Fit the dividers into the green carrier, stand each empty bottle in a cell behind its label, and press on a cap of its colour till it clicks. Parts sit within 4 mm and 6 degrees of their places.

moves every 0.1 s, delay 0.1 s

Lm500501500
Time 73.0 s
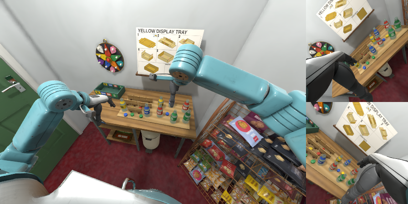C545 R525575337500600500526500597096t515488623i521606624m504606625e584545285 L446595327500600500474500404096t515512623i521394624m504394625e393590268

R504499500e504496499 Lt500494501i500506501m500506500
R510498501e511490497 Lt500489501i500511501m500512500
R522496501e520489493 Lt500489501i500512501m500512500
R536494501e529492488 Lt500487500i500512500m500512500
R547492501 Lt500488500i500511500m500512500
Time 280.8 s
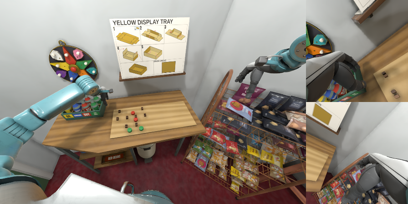C544 R595564339500600500527500596096t515488623i521606624m504606625e616556261 L427615371501600500528500404041t515481625i521426625m504425626e388574289

L551522501500510500500
L551522501500510500500
L550522500500509500500
L544524500500508500500
L533527500500507500500
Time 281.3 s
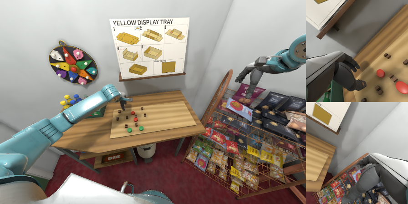C544 R595565340500600500525500597096t515488623i521606624m504606625e617557262 L456629370500600500510500401041t515481625i521426625m504425626e407587294

L520525500
L508519500
L502511500
L500505500
L500501500501501500500
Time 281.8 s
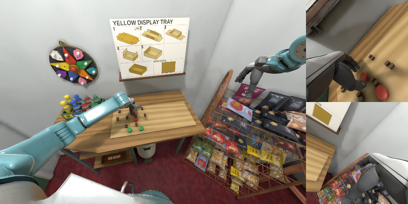C544 R595565340500600500525500597096t515488623i521606624m504606625e617557262 L463638370500600500506500400041t515481625i521426625m504425626e412590294

hold
L499500500500500500500
hold
hold
hold
L501503500
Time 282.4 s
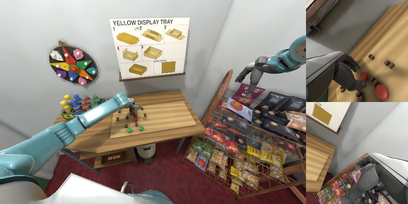C544 R595565340500600500525500597096t515488623i521606624m504606625e617557262 L463639370500600500505500400041t515481625i521426625m504425626e411590294

L501506500
L500509500
L500510500t500496499i500502500m500504499
L500509499t500493499i500504500m500506499
L500506499t500494500
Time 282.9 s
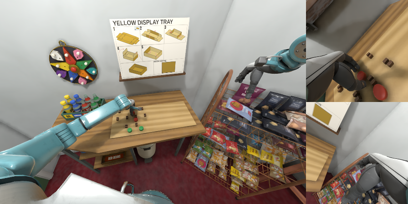C544 R595565340500600500525500597096t515488623i521606624m504606625e617557262 L463642370500600500505500400038t515480624i521427625m504427625e412591293

L500503500i500504500m500505500
Lt500497500i500504500m500504500
Lt500496500i500504500m500504500
Lt500496500i500504500m500505500
Lt500496500i500504500
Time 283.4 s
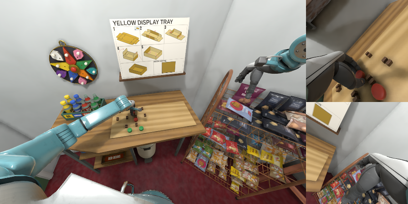C544 R595565340500600500525500597096t515488623i521606624m504606625e617557262 L464643370500600500505500400024t515473624i521433625m504434625e412592293

Lt500499500i499500500m500499500
Lt501495499i500501500m500500499
Lt501491498i500504499m500502499
Lt501489497i500506498m500504499
Lt501491497
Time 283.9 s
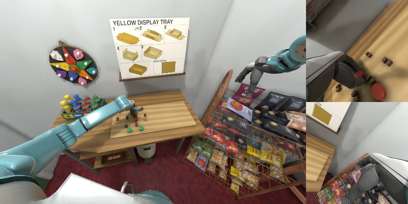C544 R595565340500600500525500597096t515488623i521606624m504606625e617557262 L463643370500600500505500400022t515471624i521434625m504434625e412592293

Lt500490497i499507498m500505498
Lm500505499
hold
L500498500
L500493500
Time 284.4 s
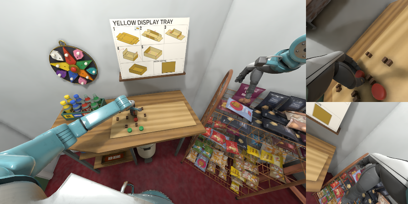C544 R595565340500600500525500597096t515488623i521606624m504606625e617557262 L463643370500600500505500400021t515471624i521434625m504435626e412592293

L498484500e493492504
L494472501
L486464503500499500500
L474461505500498500500
L463465507500497500500
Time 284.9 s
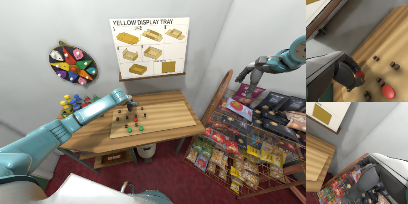C544 R595564339500600500527500596096t515488623i521606624m504606625e616556261 L460630372500600500505500400021t515471624i521434625m504435626e408586297

L455472508500496500500
L452478509499496500500
L450480509499496500500
L449481510500496500500
L449483509500496500500
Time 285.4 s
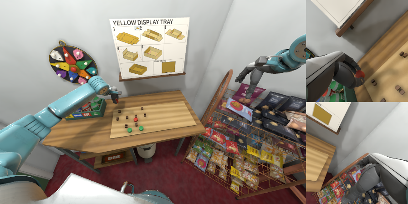C544 R595564339500600500527500596096t515488623i521606624m504606625e616556261 L433615377500600500512500401021t515471624i521434625m504435626e393575294

L449484509500496500500
L449484509500496500500e482480492
L448486509500496500500e485481494
L447487510500495500500e489485495
L448490510500495501500e492488496
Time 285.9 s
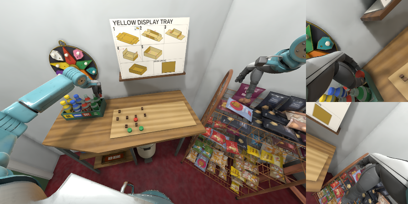C544 R595564339500600500527500596096t515488623i521606624m504606625e616556261 L409608381500600500518500402021t515471624i521434625m504435626e385567290

L448494510501496501500
L453499509501496500500
L461502507500497500500
L474504504500498501500
L488505502
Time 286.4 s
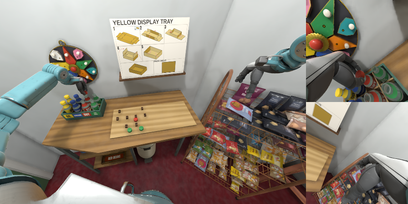C544 R595564339500600500527500596096t515488623i521606624m504606625e616556261 L385606386500600500525500403021t515471624i521434625m504435626e383562290

L496506501
hold
L500501500
Lt500491498i500506499m501505498
hold
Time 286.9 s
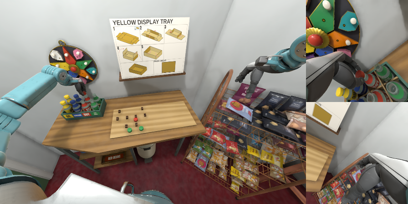C544 R595564339500600500527500596096t515488623i521606624m504606625e616556261 L383608386500600500526500403021t515471624i521434625m504435626e383563290

hold
L502501500500500503500
L503502500500500506500
L502504500
L501505500500500502500
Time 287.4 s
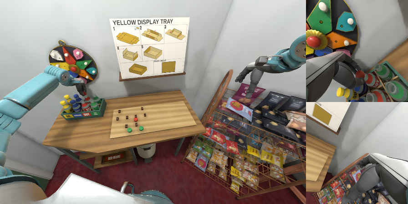C544 R595564339500600500527500596096t515488623i521606624m504606625e616556261 L384609386494600500525502403021t515472624i521435625m504436625e384563290

L500506500
L500506500
L500505500
L500505500
hold
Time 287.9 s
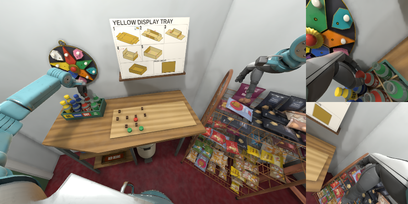C544 R595564339500600500527500596096t515488623i521606624m504606625e616556261 L384611386494600501525502403021t515472624i521435625m504436625e384564290

hold
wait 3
L500501500t500495499i500503499m500502499
L500502500t500501500i500501500m500501500
Li500499500m500499500
Lt500501500i500498500m500498500
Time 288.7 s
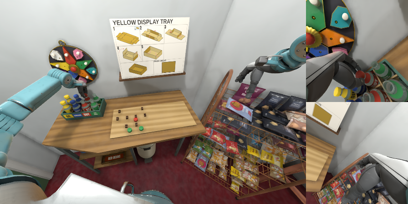C544 R595564339500600500527500596096t515488623i521606624m504606625e616556261 L384612386494600500526502403024t514474624i522434625m504435625e384565290

Lt500501500i500497500m500497500
Lt500503500i500497500m500497500
Lt500505500i500495500m500494500
hold
Lt501503500
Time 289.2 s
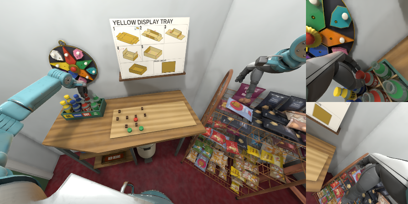C544 R595564339500600500527500596096t515488623i521606624m504606625e616556261 L384612386494600500526502403032t514477624i522430625m504430625e384565290

Lm500499500
L500496500t501503500i499497500m500498500
L500490500m500498500
L504481499500502500500t500502500
L510475497500505500500
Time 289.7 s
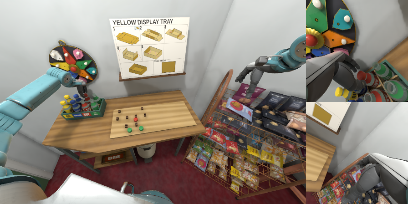C544 R595564339500600500527500596096t515488623i521606624m504606625e616556261 L384608386494600500525502403040t515481624i521425625m504426626e383563290

L522478492499510500500
L535487488499515500500
L541495486499518499500
L543499485499520499500
L544500485499520499500
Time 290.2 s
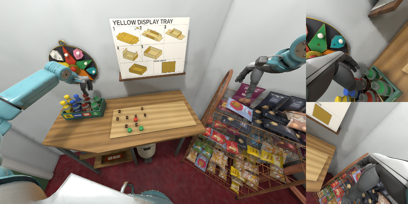C544 R595564339500600500527500596096t515488623i521606624m504606625e616556261 L401602380494600501498501400040t515481624i521425625m504426626e380561287

L544501485499520499500
L544501486499519498500
L544502485499519498500
L544503485499520499500
L543504485499520499500e505505505
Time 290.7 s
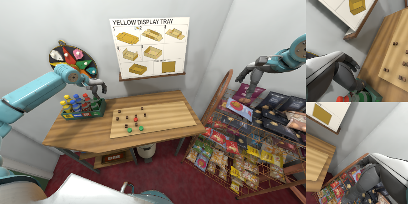C544 R595564339500600500527500596096t515488623i521606624m504606625e616556261 L422603373496600502467500406040t515481624i521425625m504426626e381562286

L543507486499520499500e507507506
L544509486499519498500
L544514485499519498500
L543519485499520499500
L543525486499520499500
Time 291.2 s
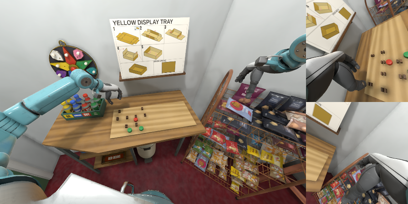C544 R595564339500600500527500596096t515488623i521606624m504606625e616556261 L445608365498600501436500423040t515481624i521425625m504426626e385567290

L542531486499519499500
L540536486499518499500
L538540487500517499500
L531540490500514499500
L522539492500510500500
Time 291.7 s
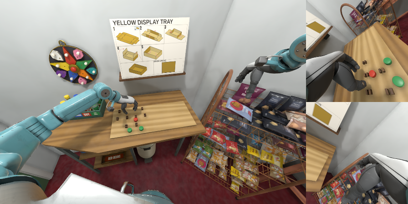C544 R595564339500600500527500596096t515488623i521606624m504606625e616556261 L466626358500600500414500448040t515481624i521425625m504426626e395578294

L512530496500505500500
L505519499
L500509500
hold
L500501500
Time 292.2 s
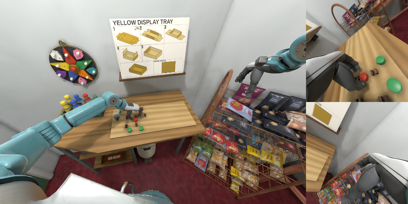C544 R595564339500600500527500596096t515488623i521606624m504606625e616556261 L471637356500600500411500454040t515481624i521425625m504426626e401584294

L500500500
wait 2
L500503500
L500507499
L500510499
L500510500t500497500i500503500m500503500
L500508501t500495500i500505500m500505500
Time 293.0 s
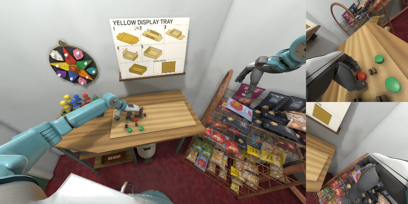C544 R595564339500600500527500596096t515488623i521606624m504606625e616556261 L471639356500600500411500454040t515481624i521425625m504426626e401585293

L500506500t500495500m500505500
L500504500t500496500i500505500m500506500
Lt500496500i500505500m500506500
Lt500496500i500505500m500506500
Lt500496500i500505500m500506500
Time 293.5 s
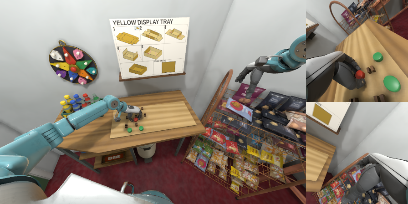C544 R595564339500600500527500596096t515488623i521606624m504606625e616556261 L471642356500600500411500454027t515475624i521432625m504433626e402586293

Lt500501500i500501500m500501499
Lt500497499i500502499m500502499
Lt500492498i500504498m500503498
Lt501489497i500506498
hold
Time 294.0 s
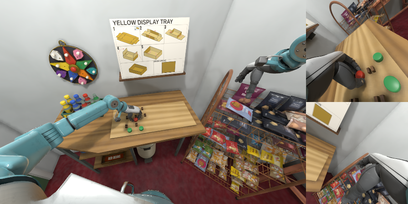C544 R595564339500600500527500596096t515488623i521606624m504606625e616556261 L471642356500600500411500454023t515473624i521434625m504435626e402586293

Lt501494499i500504499
Lt500495499
Li500505499
hold
L500497500
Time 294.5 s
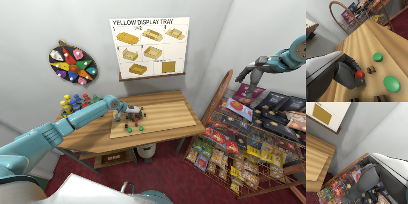C544 R595564339500600500527500596096t515488623i521606624m504606625e616556261 L471642356500600500411500454022t515472624i521434625m504435625e402586293

L499492500
L495483502500498500500
L487473506500493500500
L478470511500488500500
L472475514499483500500
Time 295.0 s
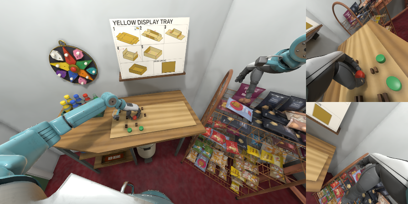C544 R595564339500600500527500596096t515488623i521606624m504606625e616556261 L468636357500600500413500450022t515472624i521435625m504436625e399583293

L468480516500481500500
L466483517500480500500
L465483517500480500500
L465484517500480500500
L465484517500480500500
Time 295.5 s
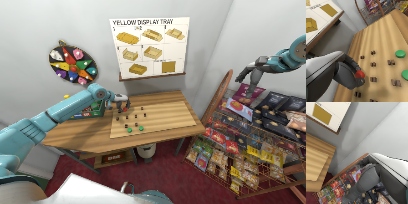C544 R595564339500600500527500596096t515488623i521606624m504606625e616556261 L452625366500600500434500425022t515472624i521435625m504436625e392577291

L466484516500480500500
L466483516500480500500
L465483515500480500500
L464484514500480501500t502494499
L464485513500481501500
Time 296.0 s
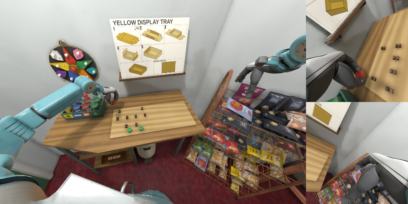C544 R595564339500600500527500596096t515488623i521606624m504606625e616556261 L434616374501600500465500406022t515472624i521435625m504436625e387572290

L464486511501481500500
L463487509501480500500
L462488506500480501500e493489498
L462489504500480501500e493488498
L463491500500480500500
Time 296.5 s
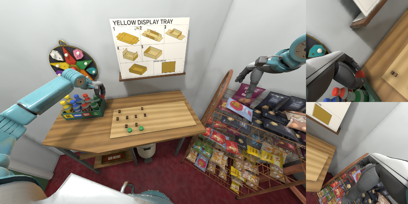C544 R595564339500600500527500596096t515488623i521606624m504606625e616556261 L414609379500600500501500400022t517473624i521435625m504436625e384567289

L463495494500480500500
L463497490500480500500t499494499m500502500
L465499486500481500500
L467500486500481500500
L469502486500482501500
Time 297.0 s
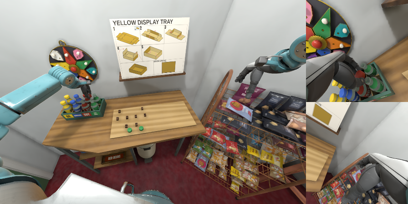C544 R595564339500600500527500596096t515488623i521606624m504606625e616556261 L395606376501600500536500407022t516473624i521435625m504436626e379561284

L476504490500487501500
L487506494500493500500
L495505498
L499503499
hold
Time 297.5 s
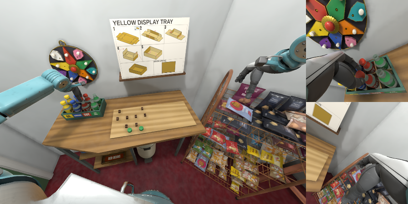C544 R595564339500600500527500596096t515488623i521606624m504606625e616556261 L385608372500600500554500416022t516473624i521435625m504436626e376558280

hold
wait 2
L501502501499500500500
L502504502
L501506502499500500500
L500507501
